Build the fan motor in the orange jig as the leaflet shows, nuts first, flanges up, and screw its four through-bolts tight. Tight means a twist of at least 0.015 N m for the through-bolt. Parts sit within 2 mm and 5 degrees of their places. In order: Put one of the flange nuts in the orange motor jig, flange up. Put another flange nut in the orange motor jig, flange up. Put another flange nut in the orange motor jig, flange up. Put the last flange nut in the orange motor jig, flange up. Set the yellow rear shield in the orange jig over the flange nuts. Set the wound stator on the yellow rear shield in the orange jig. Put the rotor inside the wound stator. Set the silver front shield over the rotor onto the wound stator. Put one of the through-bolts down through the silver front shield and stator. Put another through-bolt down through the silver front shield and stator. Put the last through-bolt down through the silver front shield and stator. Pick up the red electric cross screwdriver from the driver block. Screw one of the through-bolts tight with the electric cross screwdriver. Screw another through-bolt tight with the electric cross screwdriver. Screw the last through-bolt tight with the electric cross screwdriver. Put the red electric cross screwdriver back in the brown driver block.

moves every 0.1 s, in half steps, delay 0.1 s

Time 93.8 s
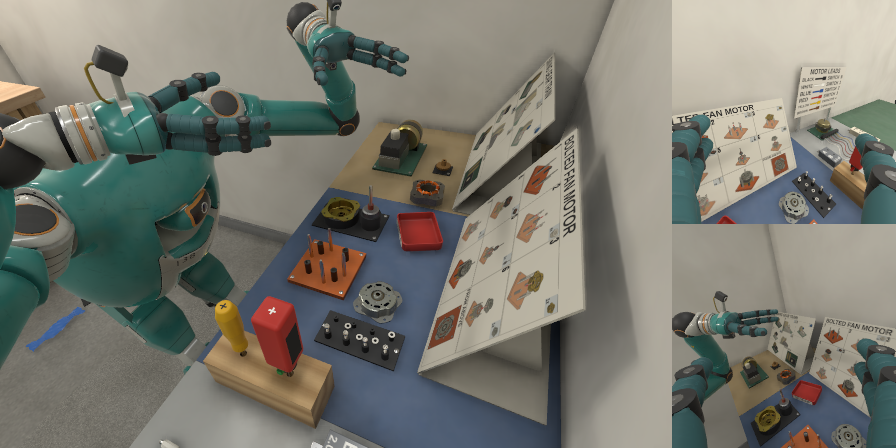C541 R465544360581509558556515419126t500425646i512574647m488574647e400582267 L509550403546514412412495453126t500575645i512426647m488426647e498609484

hold
B500498500
B499492500
B499485500
B498478500
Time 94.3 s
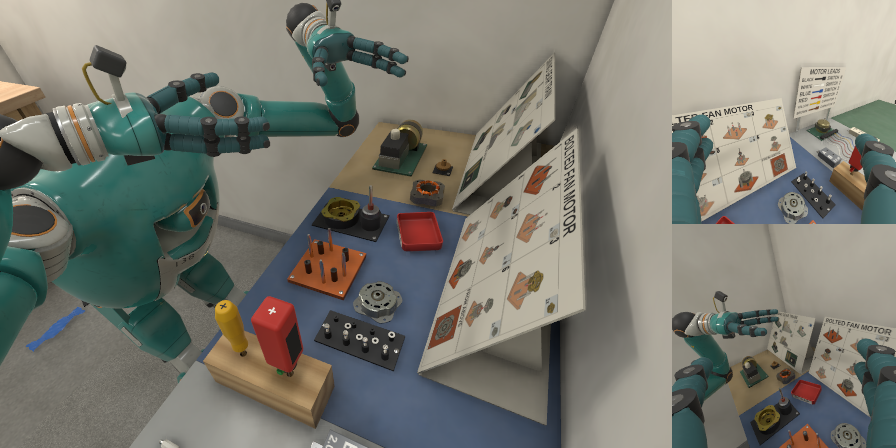C541 R463544358581509558556515419126t500425646i512574647m488574647e399582265 L507550401546513412412495453126t500575645i512426647m488426647e497609481

B498473500
B498469501
B497467501
B497467500
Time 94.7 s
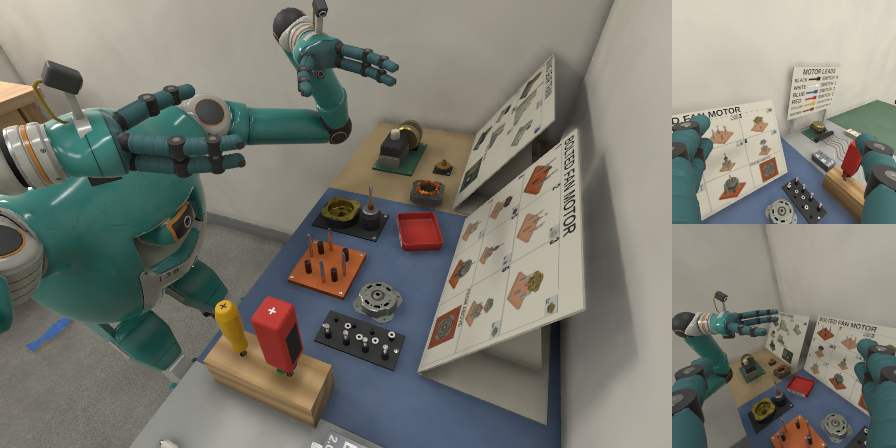C541 R457544346581509558556515419126t500425646i512574647m488574647e393582253 L502550389546514412412495453126t500575645i512426647m488426647e491609470

B498470500
B498474500
B498479501
B499486500
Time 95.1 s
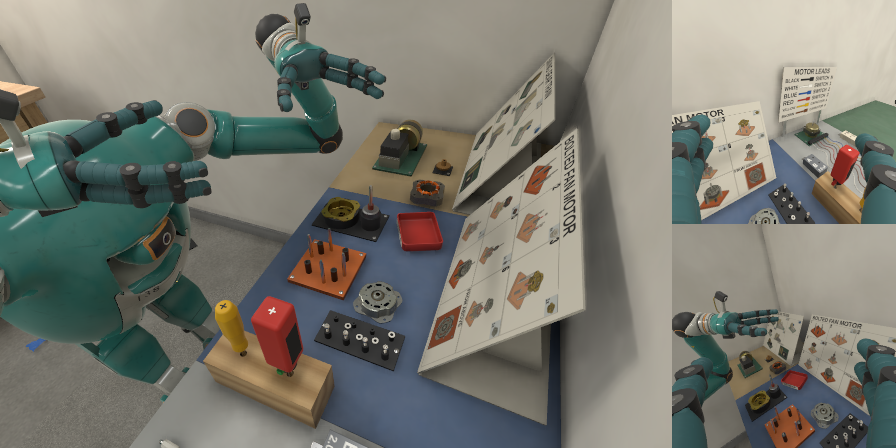C541 R452544335581509558556515419126t500425646i512574647m488574647e388582243 L496550378546514412412495453126t500575645i512426647m488426647e485609460

B500494500
hold
hold
hold
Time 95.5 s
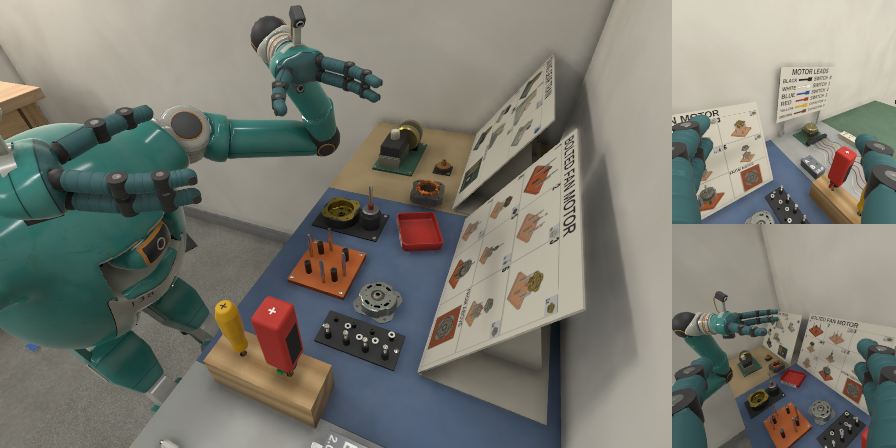C541 R452544334581509558556515419126t500425646i512574647m488574647e387582242 L496550378546514412412495453126t500575645i512426647m488426647e485609459

hold
hold
hold
hold
hold
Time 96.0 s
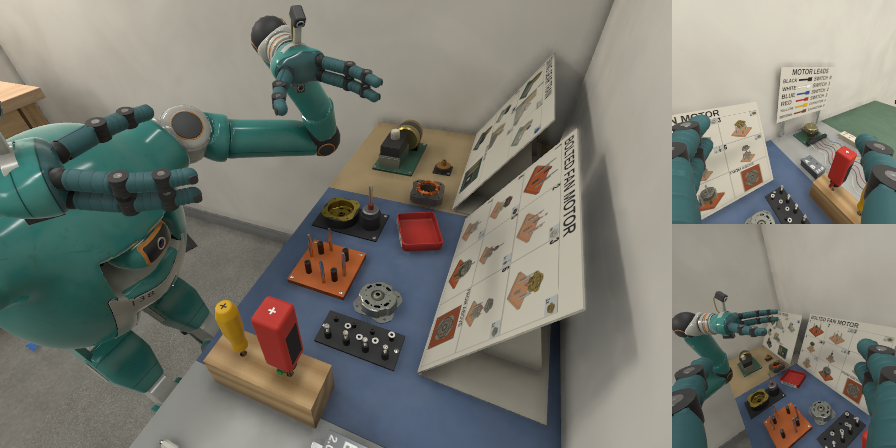C541 R451544334581509558556515419126t500425646i512574647m488574647e387582242 L495550377546514412412495453126t500575645i512426647m488426647e485609459

hold
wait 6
L509526489514500504500
L518556478529500511500
L527574472538498514500
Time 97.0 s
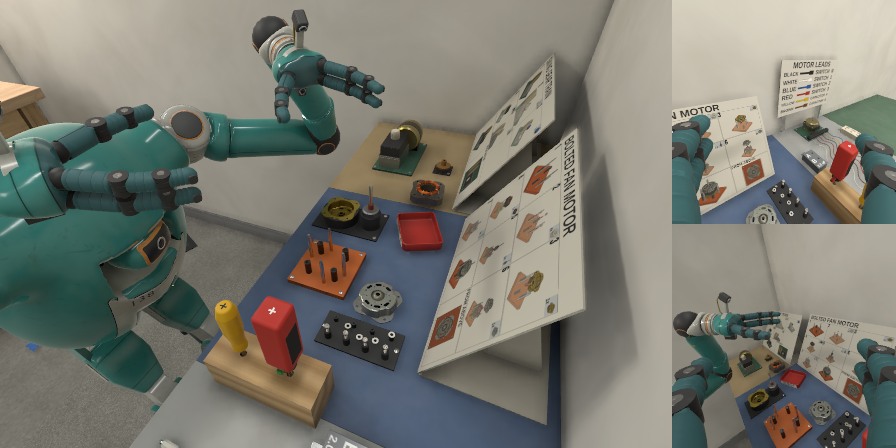C541 R451544334581509558556515419126t500425646i512574647m488574647e387582242 L497556375545524414412497453126t500575645i512426647m488426647e485607460

L529584469544498516500e509470496
L530588467547498515500e513468482
L529588464547498515500e517470473
L529588464547498515500e519472462
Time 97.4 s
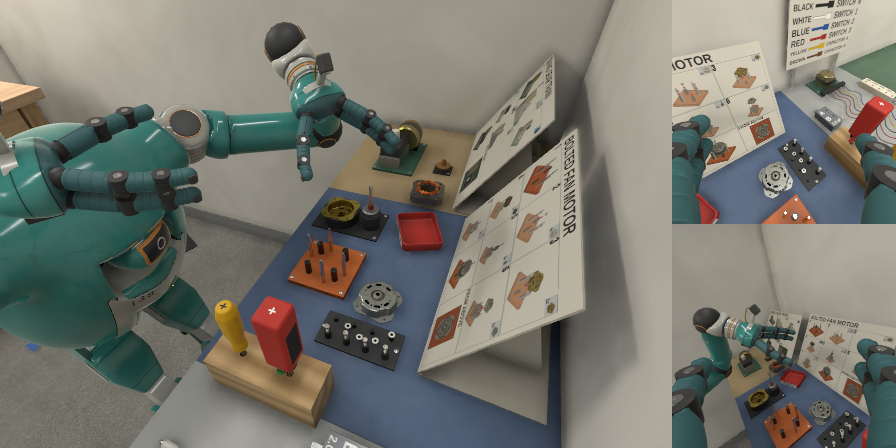C541 R451544334581509558556515419126t500425646i512574647m488574647e387582242 L503573369543552426413502451126t500575645i512426647m488426647e487603458

L529588464547500515500e519474455
L529588464547500515500e516464458
L529590464546498512500e515456460
L531588465546498512500e515458453
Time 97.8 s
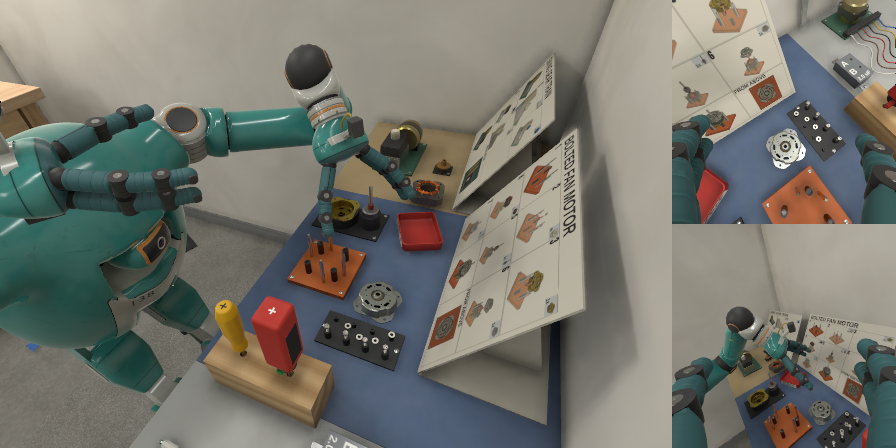C541 R451544334581509558556515419126t500425646i512574647m488574647e387582242 L510596361535581453412510453126t500575645i512426647m488426647e491594448

L531590465547498515500e515462438
L530590462545498514500e511464425
L530592462546498512500e508472415
L529590464546500512500e503472408
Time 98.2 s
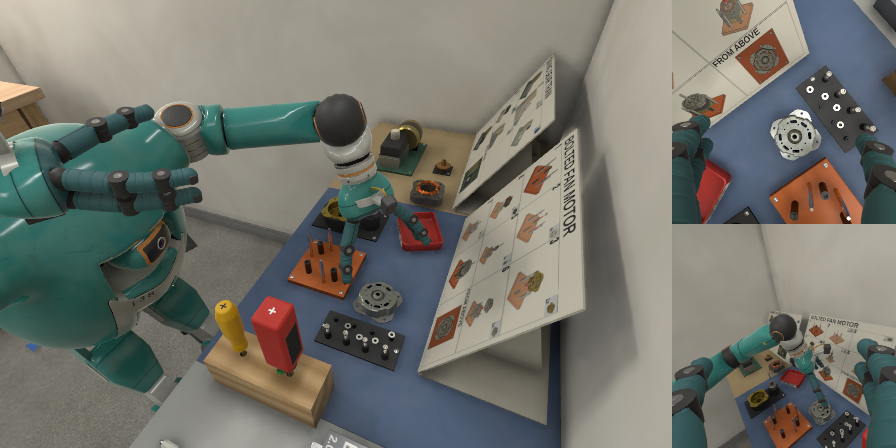C541 R451544334581509558556515419126t500425646i512574647m488574647e387582242 L517615354525596485412517456126t500575645i512426647m488426647e494586432

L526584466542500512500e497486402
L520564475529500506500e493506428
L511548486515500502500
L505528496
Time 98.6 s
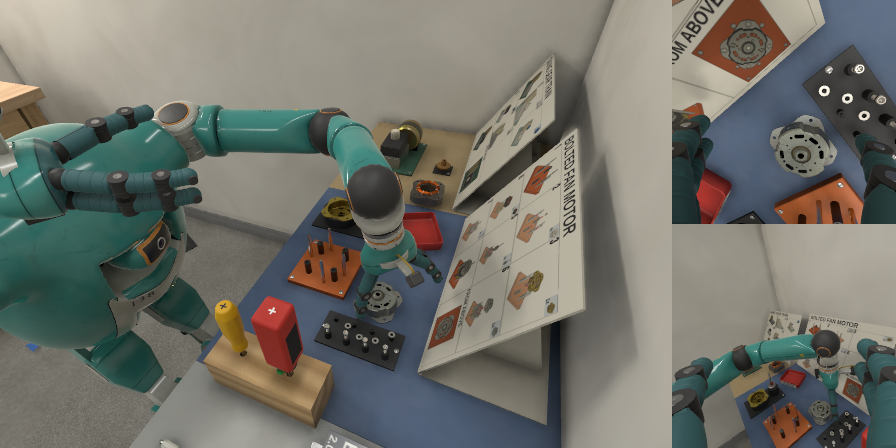C541 R451544334581509558556515419126t500425646i512574647m488574647e387582242 L521630349519598508410520460126t500575645i512426647m488426647e493586416

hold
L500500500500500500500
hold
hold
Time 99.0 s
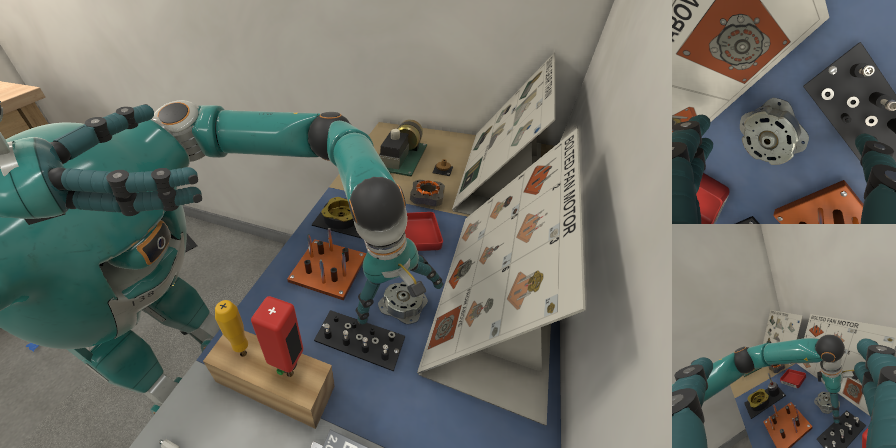C541 R451544334581509558556515419126t500425646i512574647m488574647e387582242 L521631349519598508410520460126t500575645i512426647m488426647e493586416

L499514497
L500528496499498497500
L500532493
L498526492500500500500
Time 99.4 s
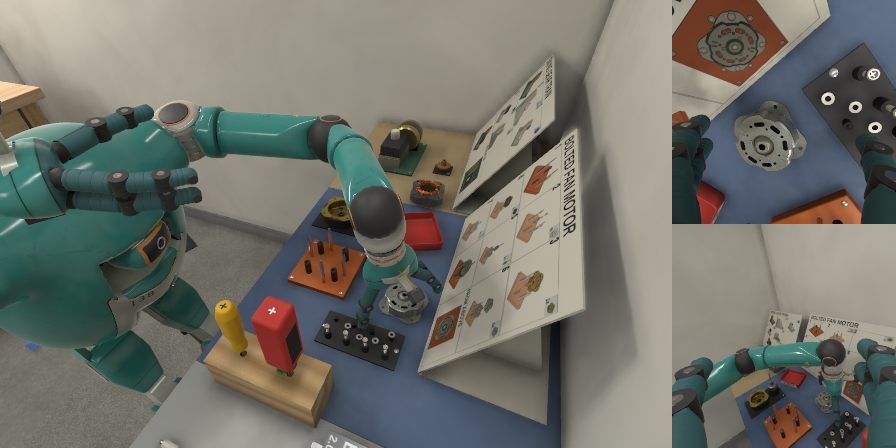C541 R451544334581509558556515419126t500425646i512574647m488574647e387582242 L521635348520598508411521460126t500575645i512426647m488426647e493588415

L495514490
L491508485
L488506481
L490504482
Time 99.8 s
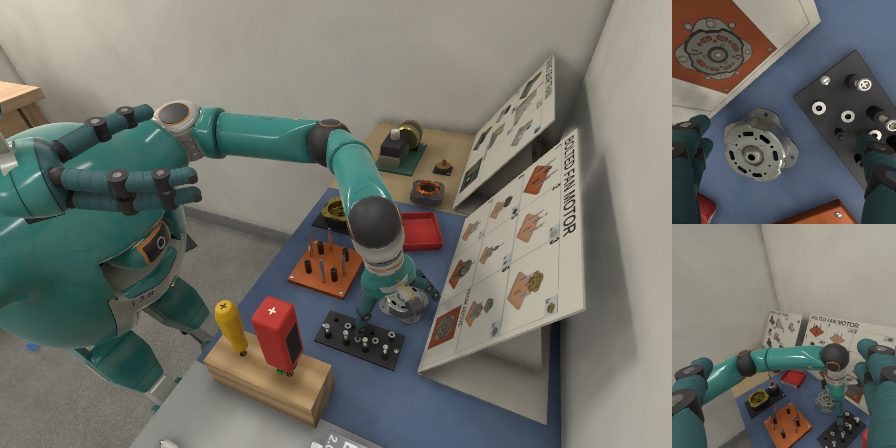C541 R451544334581509558556515419126t500425646i512574647m488574647e387582242 L520637345519598508411520460126t500576645i512426647m488426647e492589413

L499492490
L508480495
L507482497
L501492498
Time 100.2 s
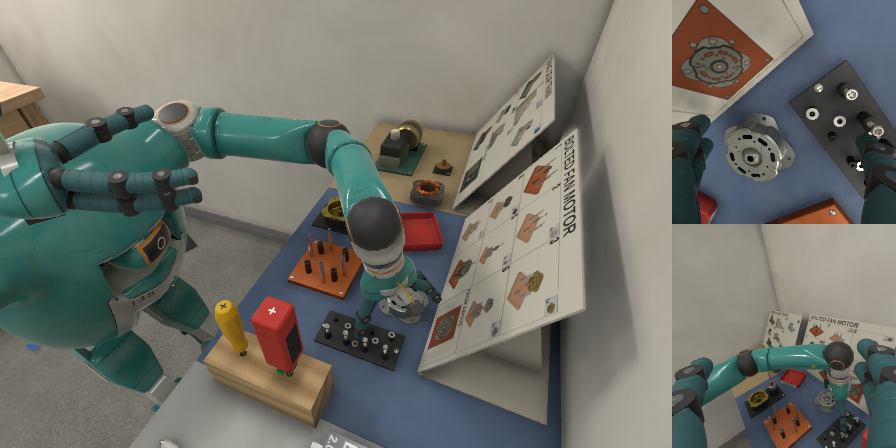C541 R451544334581509558556515419126t500425646i512574647m488574647e387582242 L520634343519598508411521460126t500575645i512426647m488426647e492588411

hold
hold
L503512502
L505522503
L500520500
